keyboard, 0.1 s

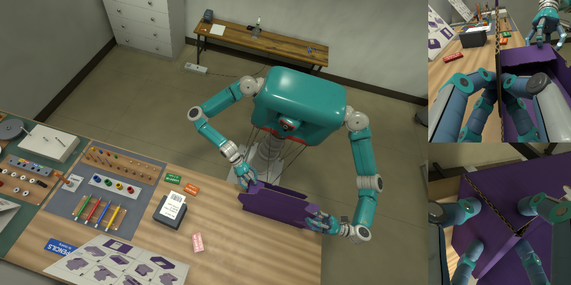R 269 1016 396, 60 61 -51, 36 -78 -51, 50, tips 0 -32 123, 32 0 123, 0 31 123, -33 0 123. L 484 930 206, -95 1 31, 24 -60 77, 0, tips 0 7 122, 8 0 122, 0 -7 123, -8 0 123. Base. Camera 1077, 7 85 52, 100 -8 0

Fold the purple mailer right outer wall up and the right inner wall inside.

R> d1 f1 i4 e1 j1 ring 1 0 0 L> x1
